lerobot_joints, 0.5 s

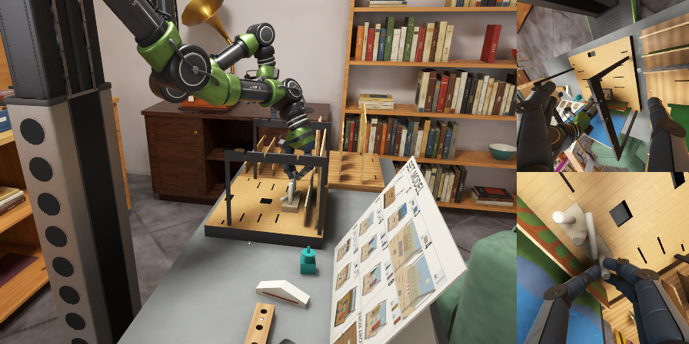R joints -54 32 47 -34 -77 -88, 451 215 92, -9 7 -99, -86 49 12, 1, tips 0 -10 145, 12 8 146, -12 7 147. L joints 47 -7 125 7 -106 -151, 318 379 249, 0 -56 -83, 36 77 -53, 126, tips 0 75 146, 12 -74 147, -12 -75 147. Torso joints 783. Base. Camera 564 -845 529, -19 91 -38, 98 21 0
{"right_j1.pos": -54.0, "right_j2.pos": 31.9, "right_j3.pos": 47.2, "right_j4.pos": -34.1, "right_j5.pos": -76.7, "right_j6.pos": -88.4, "right_grip.pos": 1, "right_thumb_x.pos": 0.0, "right_thumb_y.pos": -10.3, "right_thumb_z.pos": 145.3, "right_index_x.pos": 11.5, "right_index_y.pos": 8.3, "right_index_z.pos": 146.5, "right_middle_x.pos": -11.5, "right_middle_y.pos": 6.8, "right_middle_z.pos": 146.5, "left_j1.pos": 47.1, "left_j2.pos": -7.3, "left_j3.pos": 125.0, "left_j4.pos": 7.3, "left_j5.pos": -105.7, "left_j6.pos": -151.3, "left_grip.pos": 100, "left_thumb_x.pos": 0.0, "left_thumb_y.pos": 75.1, "left_thumb_z.pos": 145.8, "left_index_x.pos": 11.5, "left_index_y.pos": -73.8, "left_index_z.pos": 146.6, "left_middle_x.pos": -11.5, "left_middle_y.pos": -74.5, "left_middle_z.pos": 146.7, "t1.pos": 782.7, "forward.pos": 0.0, "left.pos": 0.0, "turn_left.pos": 0.0}

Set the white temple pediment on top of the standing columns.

{"right_j1.pos": -54.0, "right_j2.pos": 31.9, "right_j3.pos": 47.2, "right_j4.pos": -34.0, "right_j5.pos": -76.7, "right_j6.pos": -88.4, "right_grip.pos": 38, "right_thumb_x.pos": 0.0, "right_thumb_y.pos": -32.4, "right_thumb_z.pos": 145.4, "right_index_x.pos": 11.5, "right_index_y.pos": 32.0, "right_index_z.pos": 146.7, "right_middle_x.pos": -11.5, "right_middle_y.pos": 31.9, "right_middle_z.pos": 146.7, "left_j1.pos": 47.1, "left_j2.pos": -7.3, "left_j3.pos": 125.0, "left_j4.pos": 7.3, "left_j5.pos": -105.7, "left_j6.pos": -151.3, "left_grip.pos": 100, "left_thumb_x.pos": 0.0, "left_thumb_y.pos": 75.2, "left_thumb_z.pos": 145.8, "left_index_x.pos": 11.5, "left_index_y.pos": -73.9, "left_index_z.pos": 146.6, "left_middle_x.pos": -11.5, "left_middle_y.pos": -74.5, "left_middle_z.pos": 146.8, "t1.pos": 782.8, "forward.pos": 0.0, "left.pos": -0.1, "turn_left.pos": 0.0}
